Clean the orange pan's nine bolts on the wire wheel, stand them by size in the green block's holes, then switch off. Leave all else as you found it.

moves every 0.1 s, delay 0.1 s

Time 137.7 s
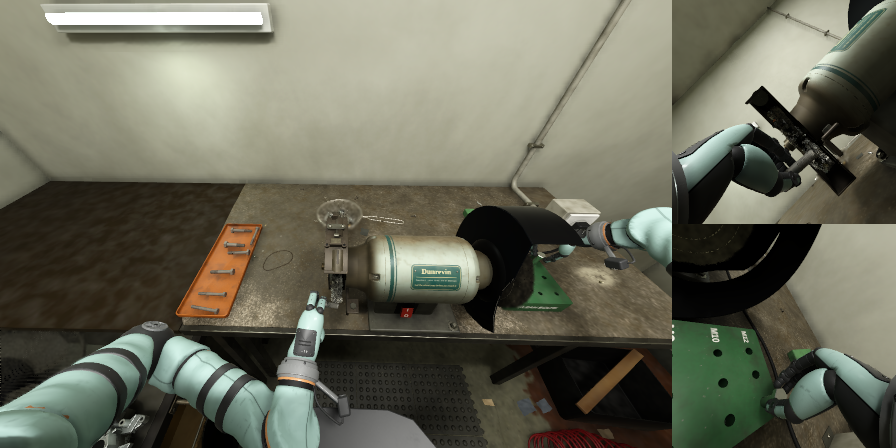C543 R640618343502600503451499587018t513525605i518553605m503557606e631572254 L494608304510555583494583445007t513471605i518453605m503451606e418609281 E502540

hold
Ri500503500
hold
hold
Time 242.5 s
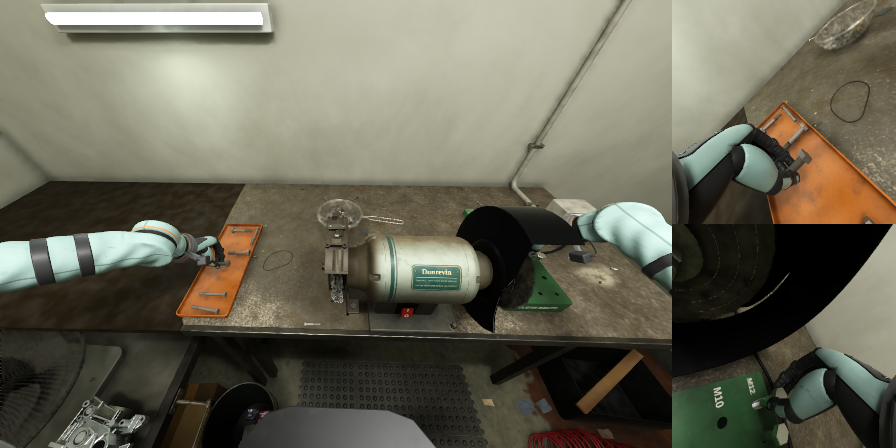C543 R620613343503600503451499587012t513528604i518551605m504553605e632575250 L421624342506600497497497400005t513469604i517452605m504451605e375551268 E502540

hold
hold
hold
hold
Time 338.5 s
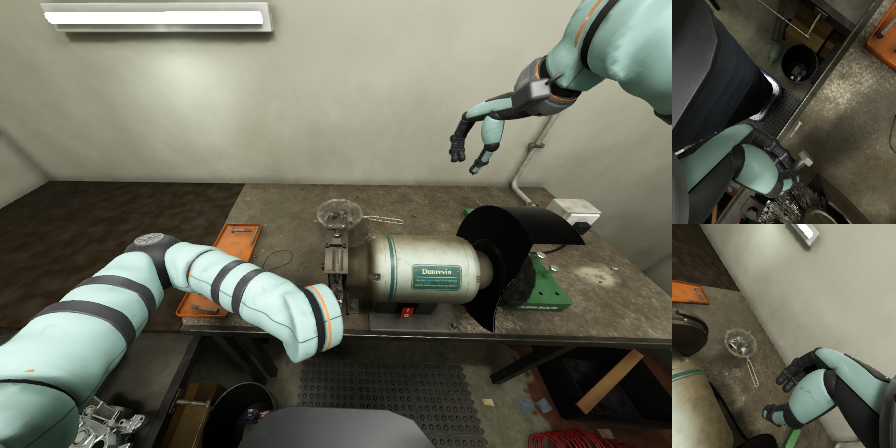C543 R556544334501600500473500596028t513519605i518559605m503559606e619536276 L495610305514548587507412547005t513470604i518452605m503451604e427577305 E502540

hold
hold
hold
hold
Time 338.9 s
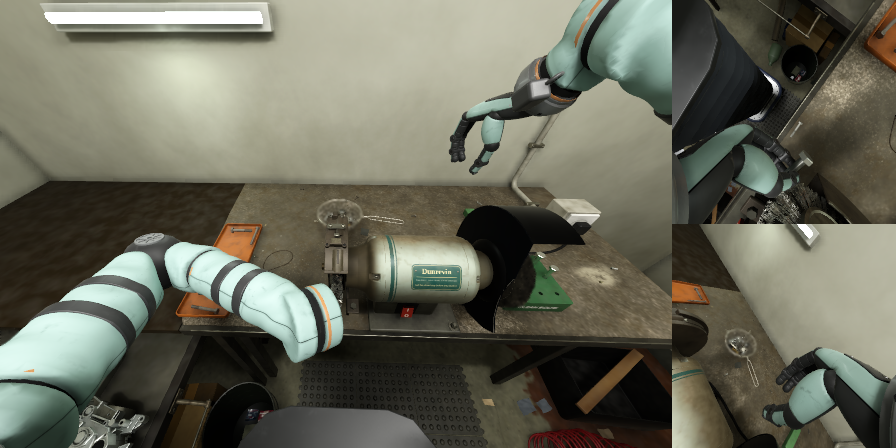C543 R556544334501600500473500596028t513519605i518559605m503559606e619536276 L495610305514548587507412547005t513470604i518452605m503451604e427577305 E502540

hold
hold
hold
hold
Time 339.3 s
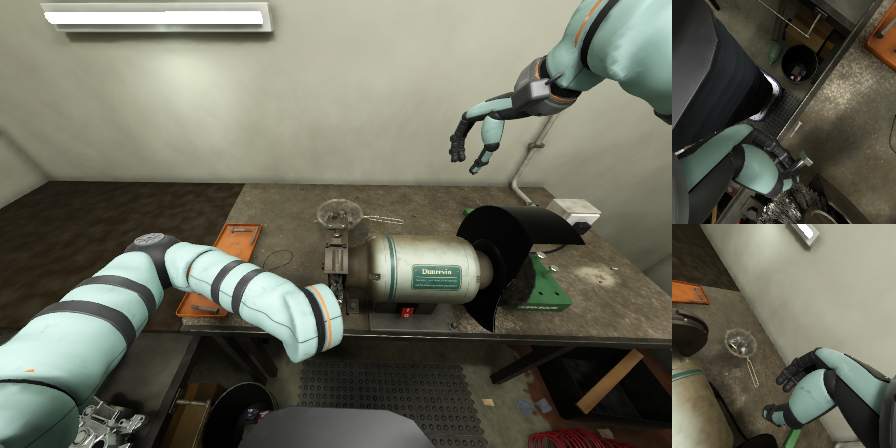C543 R556544334501600500473500596028t513519605i518559605m503559606e619536276 L495610305514548587507412547005t513470604i518452605m503451604e427577305 E502540

hold
hold
hold
hold
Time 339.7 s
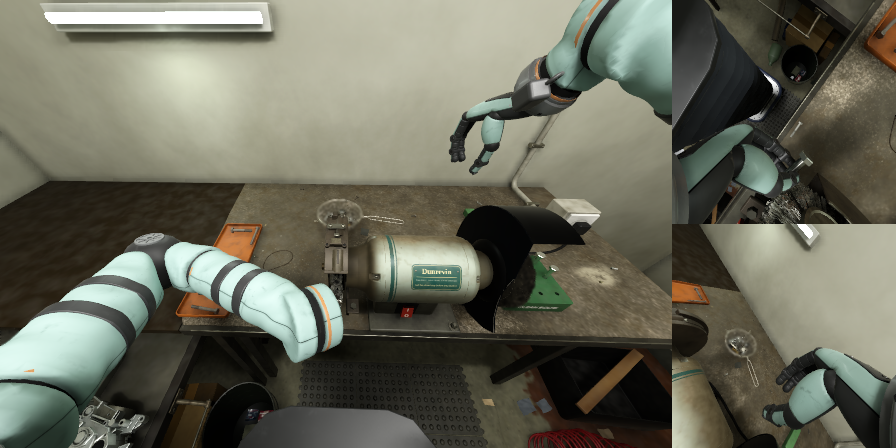C543 R556544334501600500473500596028t513519605i518559605m503559606e619536276 L495610305514548587507412547005t513470604i518452605m503451604e427577305 E502540

hold
hold
hold
hold
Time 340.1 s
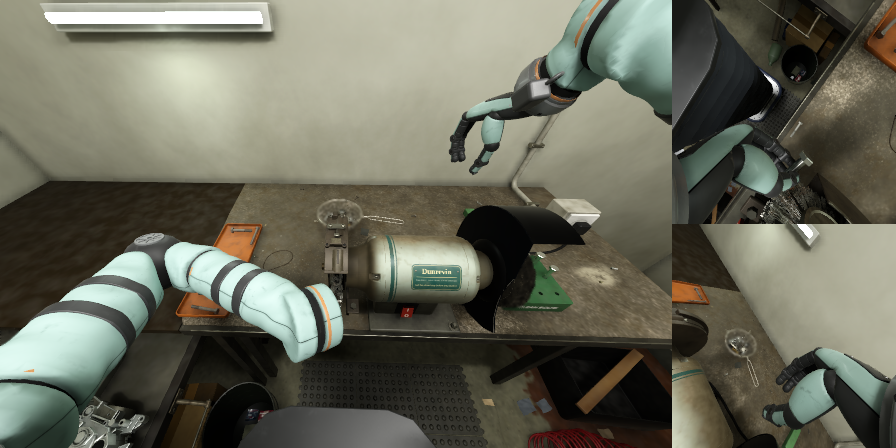C543 R556544334501600500473500596028t513519605i518559605m503559606e619536276 L495610305514548587507412547005t513470604i518452605m503451604e427577305 E502540

hold
hold
hold
hold
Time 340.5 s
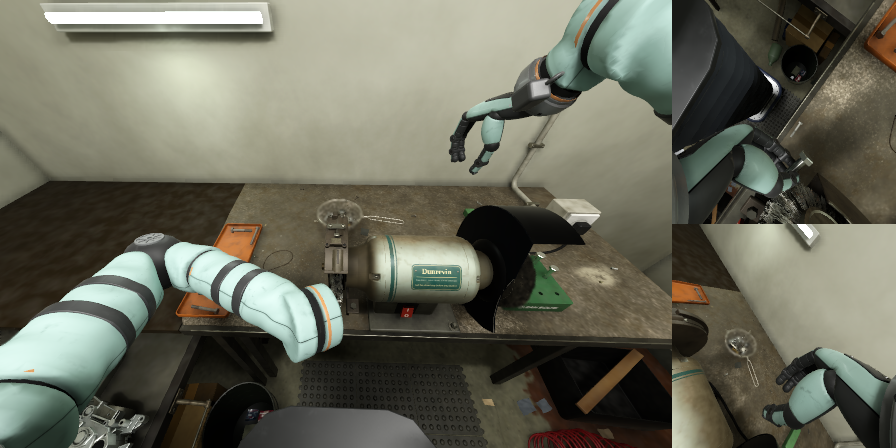C543 R556544334501600500473500596028t513519605i518559605m503559606e619536276 L495610305514548587507412547005t513470604i518452605m503451604e427577305 E502540

Lt502489497i499508497m501507497
hold
hold
hold
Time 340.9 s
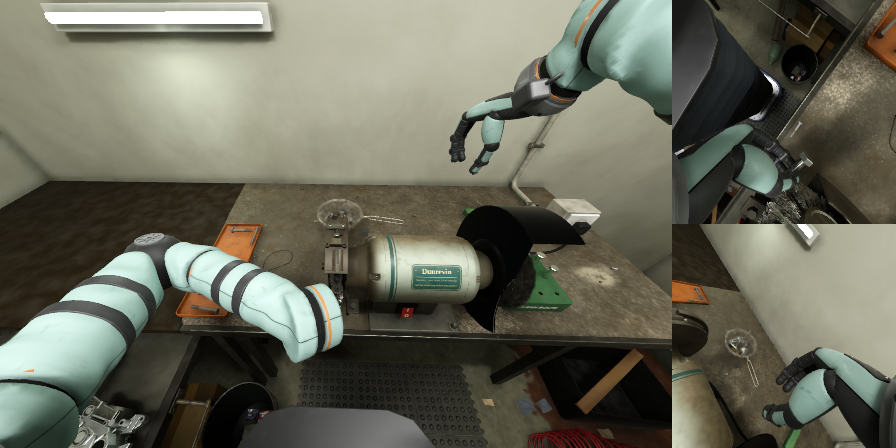C543 R556544334501600500473500596028t513519605i518559605m503559606e619536276 L495610305514548587507412547006t513470604i518453605m503451604e427577305 E502540

hold
hold
hold
hold
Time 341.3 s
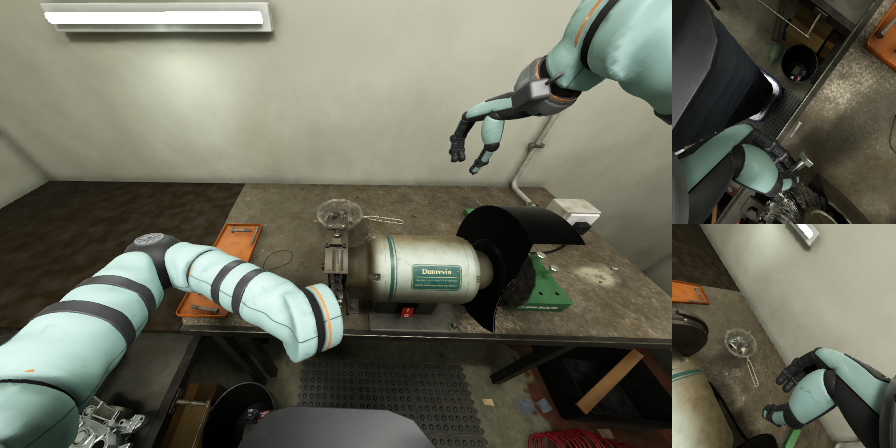C543 R556544334501600500473500596028t513519605i518559605m503559606e619536276 L495610305514548587507412547006t512470604i518453605m504451604e427577305 E502540

Lt503488496
hold
hold
hold
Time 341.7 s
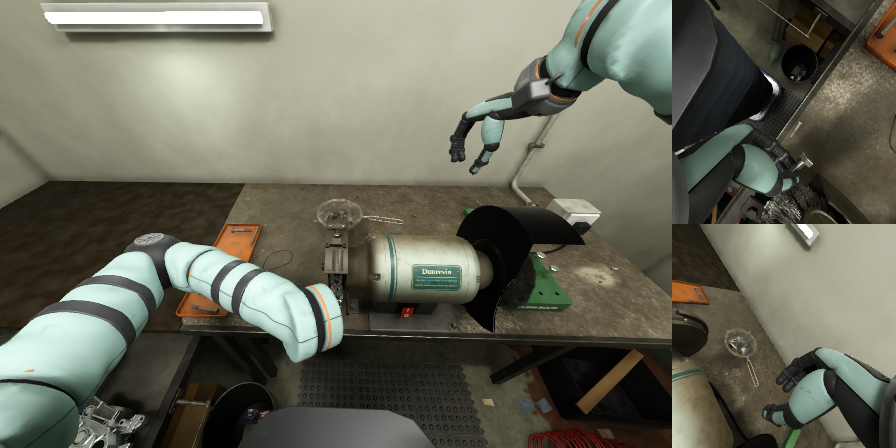C543 R556544334501600500473500596028t513519605i518559605m503559606e619536276 L495610305514548587507412547005t512470604i518453605m504451604e427577305 E502540

hold
hold
hold
hold
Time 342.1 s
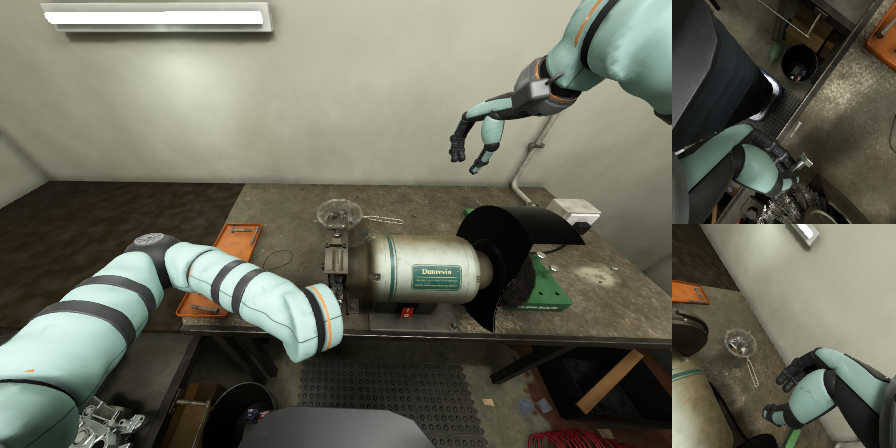C543 R556544334501600500473500596028t513519605i518559605m503559606e619536276 L495610305514548587507412547005t512470604i518453605m504451604e427577305 E502540

hold
hold
hold
hold
